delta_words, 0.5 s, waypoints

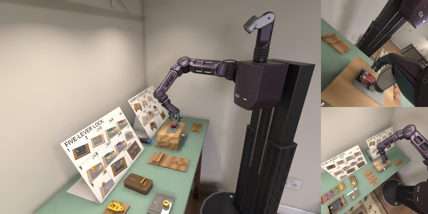R 85 512 1065, 3 100 1, 93 -2 -36, 37, tips 13 14 104, 20 64 105, 6 64 105, -9 34 55, -18 33 50. Base. Camera 652, -1 37 93, 100 2 0

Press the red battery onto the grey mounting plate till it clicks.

R right 1 away 2 tipnear 1 tipleft 1 close 2t500501500i500498500m500499500r500500500l500500500 B500500500
